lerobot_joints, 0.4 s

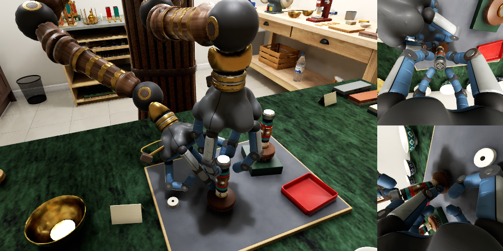R joints 11 70 -108 73 31 -24 -84, 826 223 65, 53 58 -62, -80 11 -59, 14, tips 0 0 178, 35 0 132, 0 34 132, -34 0 132. L joints -28 67 68 65 -59 -98 -61, 849 247 165, 0 0 -100, -85 53 0, 45, tips 0 33 179, 32 0 179, 0 -32 179, -32 0 178. Torso joints 419. Base. Camera 1256 190 527, -83 -4 -55, -2 100 -3
{"right_j1.pos": 10.7, "right_j2.pos": 69.7, "right_j3.pos": -107.9, "right_j4.pos": 72.9, "right_j5.pos": 30.5, "right_j6.pos": -23.8, "right_j7.pos": -83.9, "right_grip.pos": 7, "right_thumb_x.pos": 0.0, "right_thumb_y.pos": 0.5, "right_thumb_z.pos": 178.3, "right_index_x.pos": 34.5, "right_index_y.pos": 0.4, "right_index_z.pos": 132.2, "right_middle_x.pos": 0.0, "right_middle_y.pos": 34.3, "right_middle_z.pos": 132.5, "right_ring_x.pos": -34.4, "right_ring_y.pos": 0.1, "right_ring_z.pos": 131.8, "left_j1.pos": -28.5, "left_j2.pos": 66.8, "left_j3.pos": 68.0, "left_j4.pos": 64.7, "left_j5.pos": -59.2, "left_j6.pos": -97.8, "left_j7.pos": -61.4, "left_grip.pos": 23, "left_thumb_x.pos": 0.0, "left_thumb_y.pos": 32.5, "left_thumb_z.pos": 178.8, "left_index_x.pos": 32.4, "left_index_y.pos": -0.4, "left_index_z.pos": 178.7, "left_middle_x.pos": 0.3, "left_middle_y.pos": -32.3, "left_middle_z.pos": 178.6, "left_ring_x.pos": -32.4, "left_ring_y.pos": -0.2, "left_ring_z.pos": 178.4, "t1.pos": 419.5, "forward.pos": 0.0, "left.pos": 0.0, "turn_left.pos": 0.0}

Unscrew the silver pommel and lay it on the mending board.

{"right_j1.pos": 10.2, "right_j2.pos": 69.1, "right_j3.pos": -107.9, "right_j4.pos": 71.6, "right_j5.pos": 30.4, "right_j6.pos": -23.1, "right_j7.pos": -84.0, "right_grip.pos": 7, "right_thumb_x.pos": 0.0, "right_thumb_y.pos": 0.4, "right_thumb_z.pos": 178.3, "right_index_x.pos": 34.6, "right_index_y.pos": 0.4, "right_index_z.pos": 132.1, "right_middle_x.pos": 0.0, "right_middle_y.pos": 34.4, "right_middle_z.pos": 132.4, "right_ring_x.pos": -34.4, "right_ring_y.pos": 0.1, "right_ring_z.pos": 131.7, "left_j1.pos": -26.9, "left_j2.pos": 64.1, "left_j3.pos": 62.4, "left_j4.pos": 64.2, "left_j5.pos": -54.1, "left_j6.pos": -100.4, "left_j7.pos": -104.3, "left_grip.pos": 22, "left_thumb_x.pos": 0.0, "left_thumb_y.pos": 30.0, "left_thumb_z.pos": 178.8, "left_index_x.pos": 30.0, "left_index_y.pos": -0.4, "left_index_z.pos": 178.8, "left_middle_x.pos": 0.3, "left_middle_y.pos": -30.3, "left_middle_z.pos": 178.6, "left_ring_x.pos": -30.5, "left_ring_y.pos": -0.2, "left_ring_z.pos": 178.5, "t1.pos": 420.1, "forward.pos": 0.0, "left.pos": 0.0, "turn_left.pos": 0.0}
